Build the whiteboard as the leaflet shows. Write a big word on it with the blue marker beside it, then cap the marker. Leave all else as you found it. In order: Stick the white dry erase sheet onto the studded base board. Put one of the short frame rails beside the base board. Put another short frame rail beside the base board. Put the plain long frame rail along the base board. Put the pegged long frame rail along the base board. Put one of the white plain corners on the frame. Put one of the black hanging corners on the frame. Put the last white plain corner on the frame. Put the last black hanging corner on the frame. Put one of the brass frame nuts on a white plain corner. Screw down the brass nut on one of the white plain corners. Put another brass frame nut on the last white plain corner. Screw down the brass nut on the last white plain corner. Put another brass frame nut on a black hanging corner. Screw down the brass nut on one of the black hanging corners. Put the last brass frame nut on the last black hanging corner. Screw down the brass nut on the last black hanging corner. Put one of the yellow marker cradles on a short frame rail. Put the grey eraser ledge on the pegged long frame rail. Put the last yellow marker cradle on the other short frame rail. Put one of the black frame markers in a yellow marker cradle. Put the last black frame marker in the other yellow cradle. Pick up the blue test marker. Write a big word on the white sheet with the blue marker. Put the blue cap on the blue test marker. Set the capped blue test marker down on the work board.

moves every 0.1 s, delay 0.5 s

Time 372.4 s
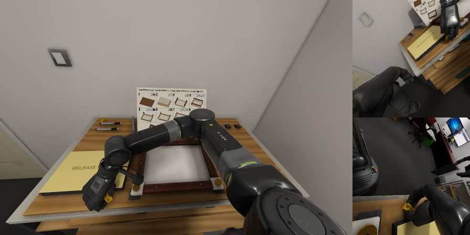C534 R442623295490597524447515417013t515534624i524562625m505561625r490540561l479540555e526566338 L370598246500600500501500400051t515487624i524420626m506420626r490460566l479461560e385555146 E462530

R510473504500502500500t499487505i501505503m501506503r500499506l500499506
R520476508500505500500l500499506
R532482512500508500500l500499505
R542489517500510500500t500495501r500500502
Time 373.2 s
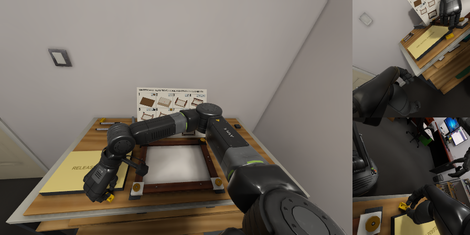C534 R448611297491597524443515420006t515537624i524559625m507558625r491540562l479539557e531560340 L371598246500600500501500400051t515487624i524420626m506420626r490460566l479461560e385555146 E462530

hold
hold
hold
R498499499499502500500t500495500i500505499m500506500
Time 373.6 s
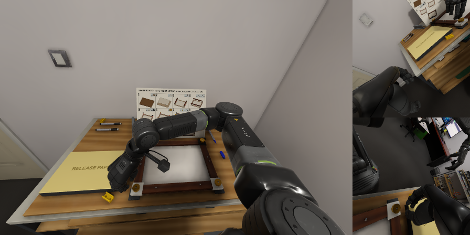C534 R461609303493597525434515426009t515535624i524559626m507559625r491540565l478539559e548558340 L370598246500600500501500400051t515487624i524420626m506420626r490460566l479461560e384555146 E462530

R494500499497505500500t500489500i500511499m500511500
R488500498495509500500t500484500i500516500m500516500
R483501497494512501500t500486500i500513500m500513500
R479501495493514501500
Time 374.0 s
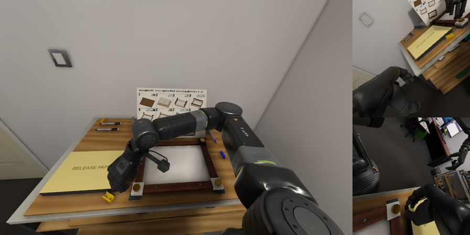C534 R461609302494597525434515426009t515535624i524559626m507559625r491540566l478539559e549558340 L370598246500600500501500400051t515487624i524420626m506420626r490460566l479461560e385555146 E462530

R478501495492515500500i500503500
R478501495492515500500
R478501496492516501500
R479501496492515501500
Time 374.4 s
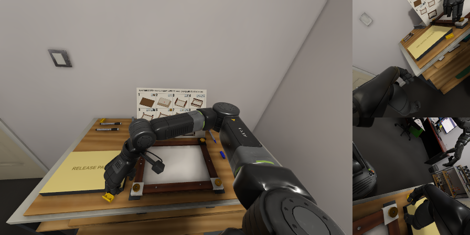C534 R457610302496598521428512432034t515523624i524572625m507572625r491540566l478539559e546559340 L370598246500600500501500400051t515487624i524420626m506420626r490460566l479461560e385555146 E462530

R481502496493513501500
R486505497495510501500
R492508498497507501500
R497510499e497503499
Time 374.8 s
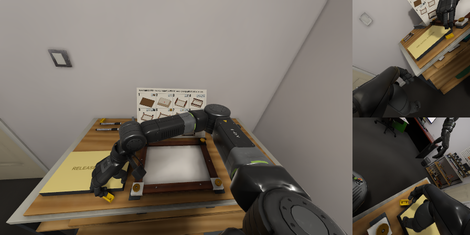C534 R446611299500600509413504451045t515517624i524577625m507577625r491540566l478539559e538562340 L370598246500600500501500400051t515487624i524420626m506420626r490460566l479461560e385555146 E462530

R500511500499501500500
R501512500500500500500
R502513499
R501512500
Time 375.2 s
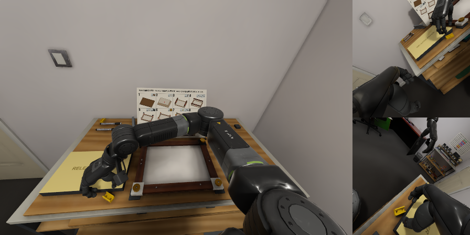C534 R440613297500600501407500463045t515517624i524577625m507577625r491540566l478539559e534564340 L370598246500600500501500400051t515487624i524420626m506420626r490460566l479461560e385555146 E462530

R501512500
R501512500
R501510500
R502507500
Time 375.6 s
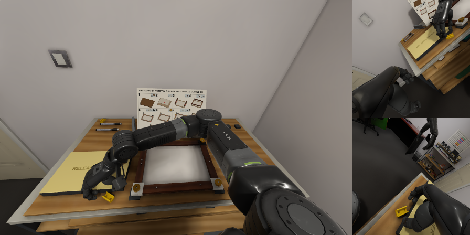C534 R439619297500600500406500465045t515517624i524577625m507577625r491540566l478539559e533567339 L370598246500600500501500400051t515487624i524420626m506420626r490460566l479461560e385555146 E462530

R502504500
R501502499
R501501498
R501500496
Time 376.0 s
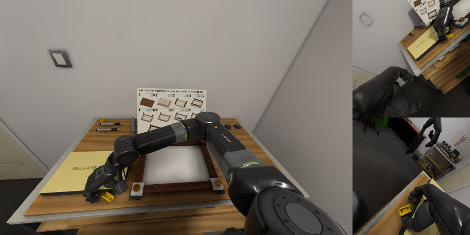C534 R439623297500600500406500465045t515517624i524577625m507577625r491540566l478539559e533569339 L370598246500600500501500400051t515487624i524420626m506420626r490460566l479461560e385555147 E462530

R500499494
R500498492
R500498492
R500499492
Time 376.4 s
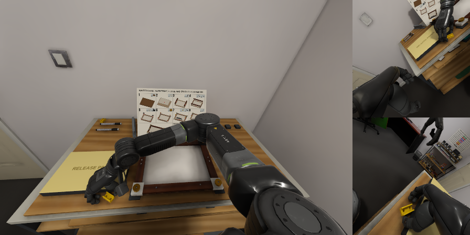C534 R439625297500600500406500465045t515517624i524577625m507577625r491540566l478539559e533570339 L370598246500600500501500400051t515487624i524420626m506420626r490460566l479461560e385555147 E462530

R500499493
R500499494
R500499496
hold
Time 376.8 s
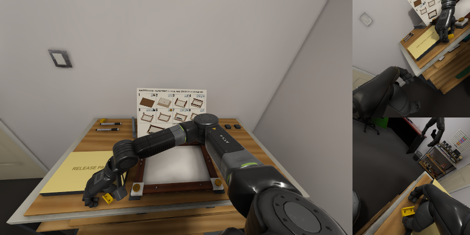C534 R439625294500600500406500465045t515517624i524577625m507577625r491540566l478539559e532571339 L370598246500600500501500400051t515487624i524420626m506420626r490460566l479461560e385555146 E462530

hold
hold
R502499501500495500500
R503499503500490500500t500503500i500498500m500498500
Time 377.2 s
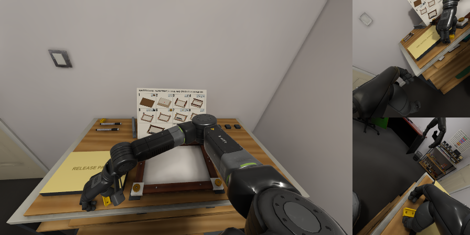C534 R439625292500600500406500465045t515517624i524577625m507577625r491540566l478539559e530571338 L370598246500600500501500400051t515487624i524420626m506420626r490460566l479461560e385555147 E462530

R503498504500486500500t500505500
R504498504500485500500t501514498i499494499m499494499r499501498l501500499
R504498504500484501500t500503500i500496500m500496500r500501501l501500501
R504498504500485501500t500506499i499496500m500496500r500501500l501500500e499497501
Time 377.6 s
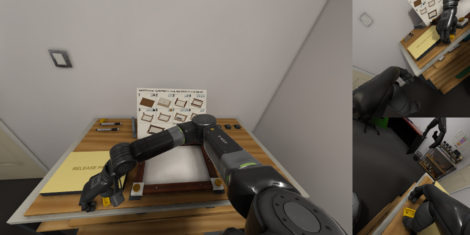C534 R439625292500600500407500463045t515517624i524577625m507577625r491540566l478539559e530571338 L370598246500600500501500400051t515487624i524420626m506420626r490460566l479461560e385555147 E462530

R503499503500489500500t501517496i499491499m500491498r500500498l500500498
R502499502500494500500t499499501i500498501m500498501r500500501l500499500
R502499500500497500500t500507499i500495499m500495499r499500500l500499500
Rt499490503i501502501m500503502r500500502l500500502
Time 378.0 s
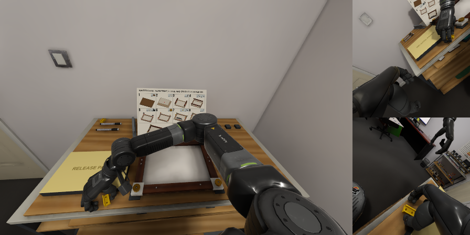C534 R440625293500600500417500444031t516526623i523572625m506572624r490540565l479540559e530570338 L370598246500600500501500400051t515487624i524420626m506420626r490460566l479461560e385555147 E462530

R501499500t500494501
Rt500498501i500500501m500499501
Rt500505500i500495500m500495500
Rt500505500i500494500m500494500
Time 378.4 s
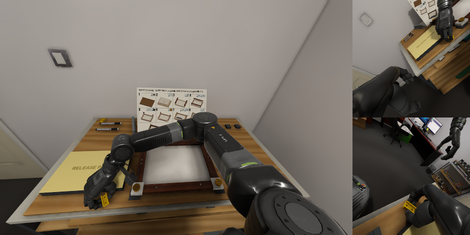C534 R441624294500600500424500435022t515530623i523568625m506567625r490540565l479539559e530569338 L370598246500600500501500400051t515487624i524420626m506420626r490460566l479461560e385555146 E462530

Rt500505500i500494500m500494500
Rt499500500i500499500m500499500
Rt501516495i499493497m500493496r500500498l500500498
Rt503530487i498486494m499487493r500500497
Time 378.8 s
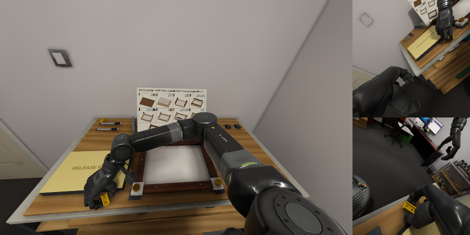C534 R441624294500600500424500435026t515527624i524568626m506567626r490540566l479539560e530570338 L370598246500600500501500400051t515487624i524420626m506420626r490460566l479461560e385555146 E462530

Rt505537482i497482493m499483491l501500497
Rt505537481i497481493m499482491r500500497
Rt505538480i497480492m499481490r500500497l501501497
Rt505537481m498481491
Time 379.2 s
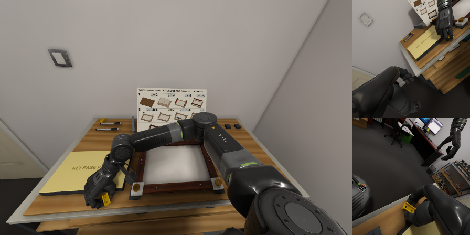C534 R441624294500600500424500435016t515531624i524563625m506563625r490540566l479539560e530570338 L370598246500600500501500400051t515487624i524420626m506420626r490460566l479461560e385555146 E462530

Rt505535482i497481492m497482491r500500497l500500498
Rt504532485i497484494m496484493r500500497l500500498
Rt504529487i497485494m497485493l500500498
R501497500t504526489i497487495m498486494r500501497l500501498
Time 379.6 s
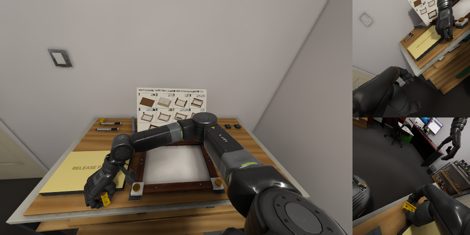C534 R441624294500600500424500435013t515534624i524562625m508562625r490540563l479539557e530570338 L370598246500600500501500400051t515487624i524420626m506420626r490460566l479461560e385555146 E462530

R501493500t504525490m500487495l500501498
R501487500
R502481500t503524490r499501499l500501499
R505476501500501500500
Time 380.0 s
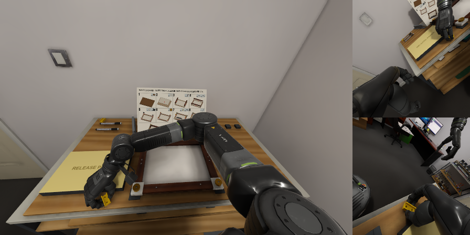C534 R441624294500600500424500435013t515534624i525562625m507562625r491540559l479540554e530570338 L370598246500600500501500400051t515487624i524420626m506420626r490460566l479461560e385555146 E462530

R511473504500502500500i498488496r499502499
R521476508500503500500i498487496
R533481514500506500500t503525490m498487494
R543487518500508500500e549489501
